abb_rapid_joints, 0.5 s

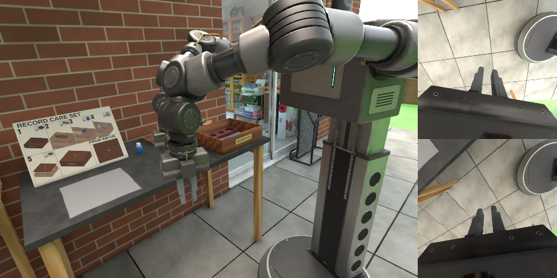R joints 101 1 -121 65 -65 22 -112, 615 -81 158, 1 0 -100, -100 3 -1, 18. L joints 100 4 -121 65 -67 21 60, 625 117 158, 1 0 -100, -100 4 -1, 18. Torso joints 776. Base. Camera 732 597 491, -32 -88 -35, -93 36 -7
T_ROB_R: MoveAbsJ [100.6,0.8,-121.4,65.5,-64.9,22.1,-111.6], vmax, fine, tool0;
T_ROB_R: g_MoveTo 18.0;
T_ROB_L: MoveAbsJ [100.0,4.2,-120.8,64.7,-66.6,21.3,60.1], vmax, fine, tool0;
T_ROB_L: g_MoveTo 17.8;
Set_torso [775.6];
Set_base [0.0,0.0,0.0];

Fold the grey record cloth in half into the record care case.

T_ROB_R: MoveAbsJ [100.4,0.9,-121.5,65.0,-64.9,22.2,-111.5], vmax, fine, tool0;
T_ROB_L: MoveAbsJ [99.9,3.6,-121.1,63.5,-66.6,21.9,59.6], vmax, fine, tool0;
Set_base [106.7,-6.0,-6.8];
